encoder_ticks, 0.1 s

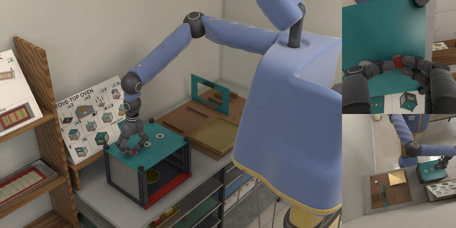R joints 93 -3 -109 93 -70 -2 109, 663 240 231, 8 2 -100, 23 97 3, 14, tips 0 -21 159, 15 16 162, -15 16 162. Torso joints 906. Base. Camera -581 1253 1440, 59 -60 -54, -72 -69 -2
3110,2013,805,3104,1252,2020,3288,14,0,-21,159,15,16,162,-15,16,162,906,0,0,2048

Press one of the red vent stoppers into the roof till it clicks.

3111,2014,806,3104,1252,2020,3288,19,0,-24,159,15,19,162,-15,19,162,906,0,0,2048
